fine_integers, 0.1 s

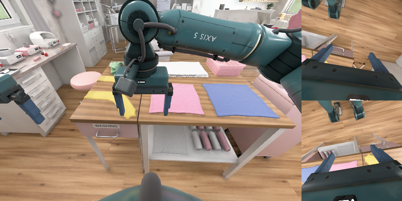R 350 20 1044, 0 0 -100, 0 100 0, 110. L 325 359 1038, 0 0 -100, 0 100 0, 110. Base. Head 0 40. Camera 112 1 1279, 77 0 -64, 0 -100 0
35012,2024,104401,6,31386,-9,11000,32503,35911,103756,-18,31382,-20,11000,0,0,0,17,6990

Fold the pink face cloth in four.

35179,1943,104335,8,31416,11,11000,32663,35836,103727,-17,31410,-1,11000,3547,-1718,-47,11,6995
